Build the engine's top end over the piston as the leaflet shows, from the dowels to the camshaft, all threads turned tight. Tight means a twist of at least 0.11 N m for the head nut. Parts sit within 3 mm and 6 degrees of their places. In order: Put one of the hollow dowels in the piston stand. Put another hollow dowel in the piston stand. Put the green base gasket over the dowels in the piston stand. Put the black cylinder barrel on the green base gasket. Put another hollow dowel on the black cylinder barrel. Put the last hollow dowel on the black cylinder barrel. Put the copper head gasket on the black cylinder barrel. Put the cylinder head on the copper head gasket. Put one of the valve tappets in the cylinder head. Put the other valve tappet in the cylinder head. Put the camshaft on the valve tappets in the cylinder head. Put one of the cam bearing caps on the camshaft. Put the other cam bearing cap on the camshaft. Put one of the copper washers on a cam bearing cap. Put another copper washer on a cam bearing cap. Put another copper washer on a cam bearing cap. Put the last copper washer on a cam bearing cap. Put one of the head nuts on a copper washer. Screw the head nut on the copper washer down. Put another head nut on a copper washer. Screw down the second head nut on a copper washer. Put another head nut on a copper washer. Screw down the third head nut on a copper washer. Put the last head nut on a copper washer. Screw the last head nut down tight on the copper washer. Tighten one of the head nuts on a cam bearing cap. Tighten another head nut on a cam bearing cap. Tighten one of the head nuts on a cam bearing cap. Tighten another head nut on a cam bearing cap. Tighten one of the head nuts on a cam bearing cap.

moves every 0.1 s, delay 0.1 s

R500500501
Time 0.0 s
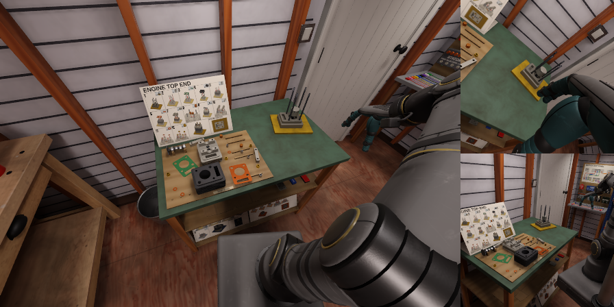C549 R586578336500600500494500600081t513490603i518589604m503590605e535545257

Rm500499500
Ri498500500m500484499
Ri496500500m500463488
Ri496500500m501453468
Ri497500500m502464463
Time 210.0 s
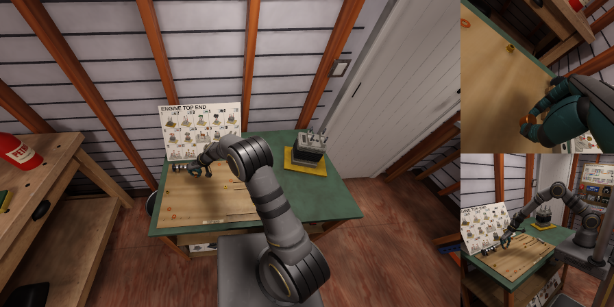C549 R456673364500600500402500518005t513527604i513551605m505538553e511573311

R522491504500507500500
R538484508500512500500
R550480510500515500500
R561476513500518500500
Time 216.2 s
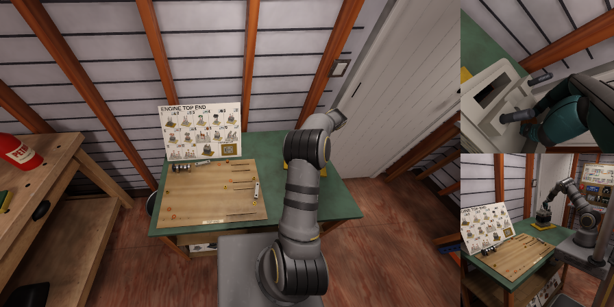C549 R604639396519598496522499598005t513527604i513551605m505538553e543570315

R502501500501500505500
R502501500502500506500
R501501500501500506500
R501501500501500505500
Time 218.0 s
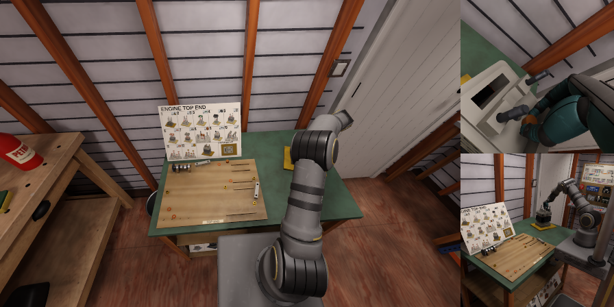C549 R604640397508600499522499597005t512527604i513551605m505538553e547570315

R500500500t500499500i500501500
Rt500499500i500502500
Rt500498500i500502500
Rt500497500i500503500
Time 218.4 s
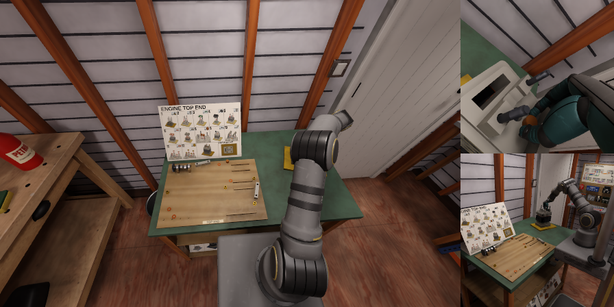C549 R604640397508600499522499598008t512525605i513553606m505538553e547570315

R500500500t500496500i500505500m500499503
hold
Rm500499506
Rm500500505
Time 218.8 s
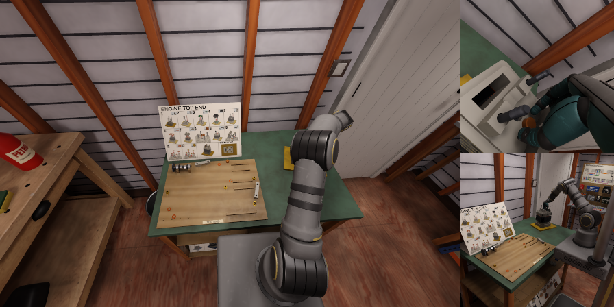C549 R604640397508600499522499597014t512521605i513557606m505537555e547570315

R500497500m500500503
R500492500m500500502
R500486500m500500502
R501482500
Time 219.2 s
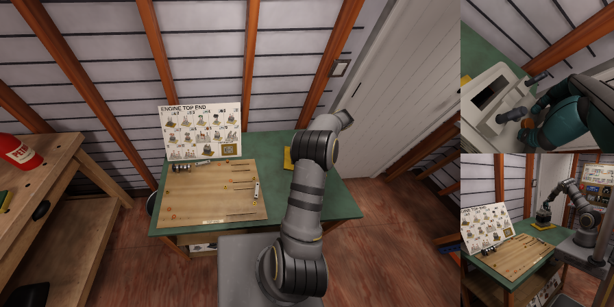C549 R604638397508600499522499598014t512521605i513558606m506537560e547570315

R501477500m500500502
R500471500
R500469500
R500472500
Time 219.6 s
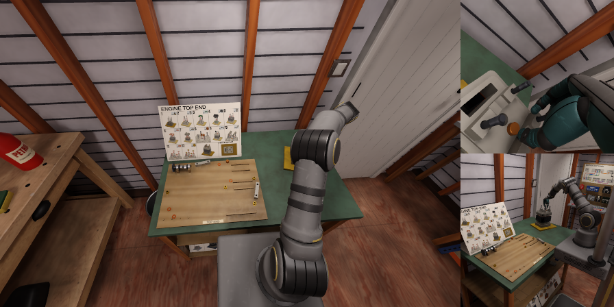C549 R604630397508600499522499598014t512521605i513558606m506536562e546568314

R500480500
hold
hold
hold
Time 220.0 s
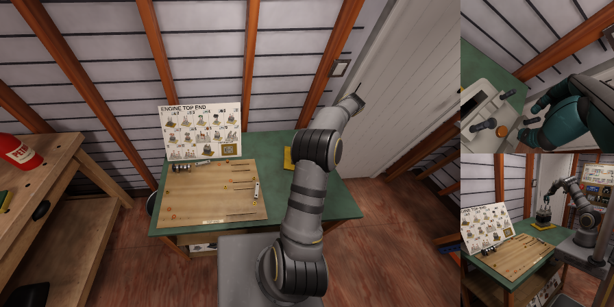C549 R604624396508600499522499597014t512521605i513558606m506536562e546567312

hold
R491498500500501500500t501498500i500502500
R479497499
R464498499500502500500t500499500
R453503498500503501500
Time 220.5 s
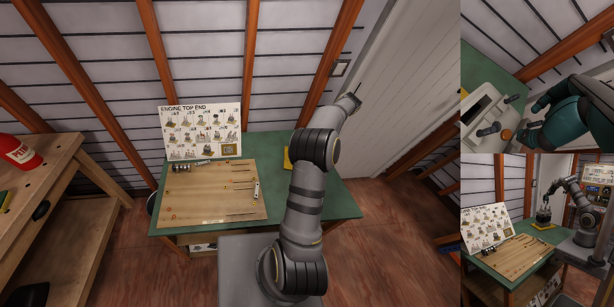C549 R600623396508600499523499597016t513519605i513560606m506537562e544565311

R444513498500504502500e465489488
R437523497500504502500
R434529497500504501500
R433531497500504501500
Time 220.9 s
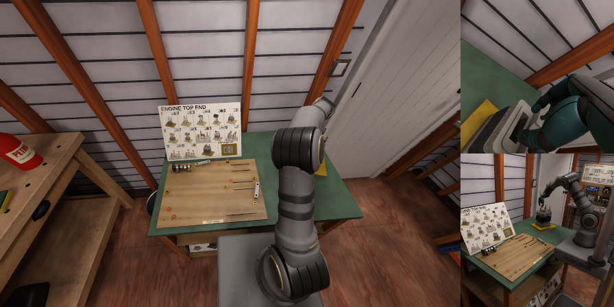C549 R580628395507600499528499596017t513519605i513560606m506537562e533561307

R434531497500504502500
R433531497500504502500
R434531497500504502500
R433531497500503502500e457515495
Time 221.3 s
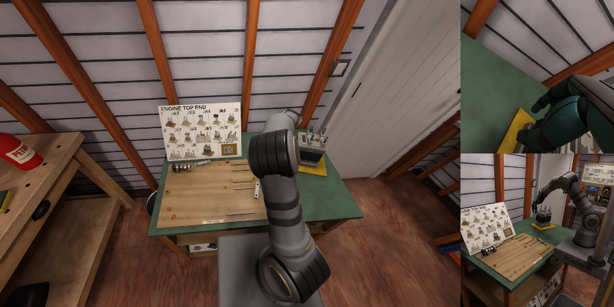C549 R556639394505600499532500595017t513519605i513560606m506537562e521561304

R434531497500504502500e455520494
R433531497500504502500
R434531497500504501500
R434531497501504501500
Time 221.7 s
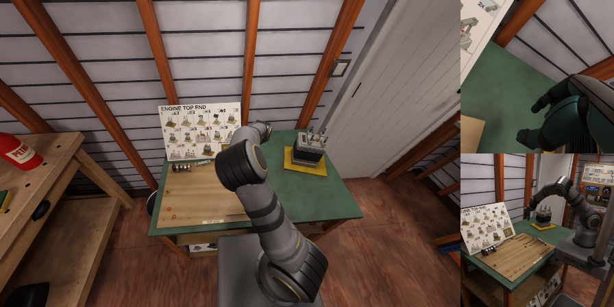C549 R533650393503600499537500593017t513519605i513560606m506537562e505567302

R435531497501504501500
R437530497501503502500
R444526498500503502500
R454522499
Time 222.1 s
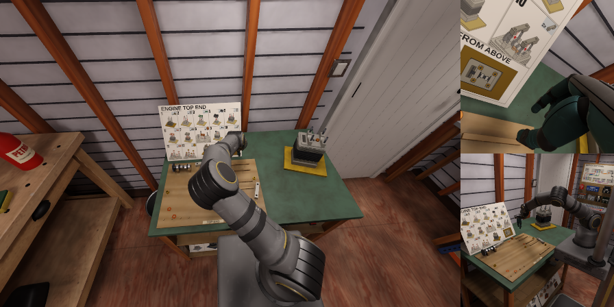C549 R510661392502600499541500591017t513519605i513560606m506537562e491579298

R471520499500502501500
R485518499
R496513500
hold
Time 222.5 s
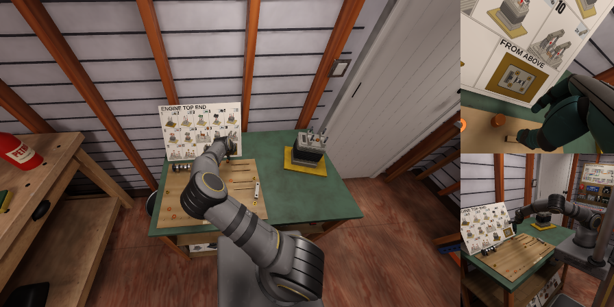C549 R500668391501600499543500590017t513519605i513560606m506537562e485587296

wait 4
R502499500
hold
R502499500
hold
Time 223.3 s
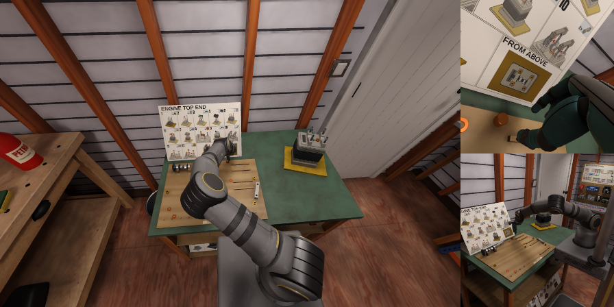C549 R500669391500600499543500590017t513519605i513560606m506537562e485588296

hold
R497506503
R492512505
R489517506
R489517506501500501500
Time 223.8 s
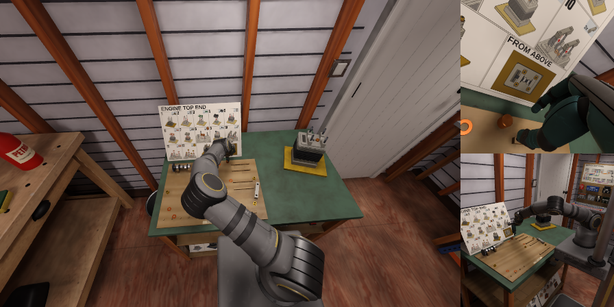C549 R498671392501600499543500590017t513519605i513560606m506537562e484590297

R492516504e496516502
R496515502
R499513501
R501510500
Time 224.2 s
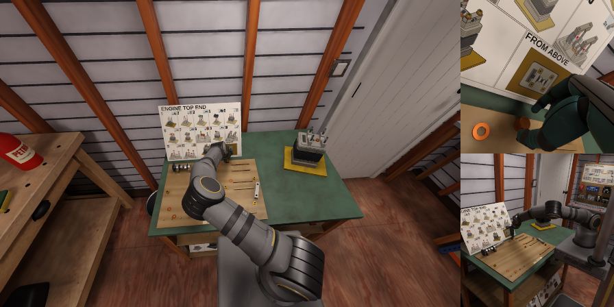C549 R495677394500600500543500590017t513519605i513560606m506537562e483595298

hold
R501502500
hold
Rt500504500i500496500
Rt500506500i500494500
